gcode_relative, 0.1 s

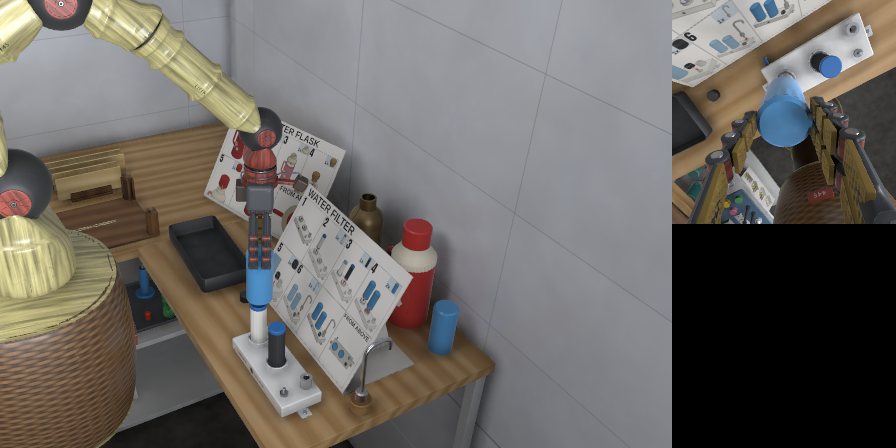R 469 -11 277, -1 0 -100, -32 -95 0, 56. Camera 85 -1185 1156, 36 76 -55, 92 -39 5

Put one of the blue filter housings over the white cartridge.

G91 G1 X-0.4 Y-1.8 Z-4.5 A0.0 B0.0 C0.0 S43.6
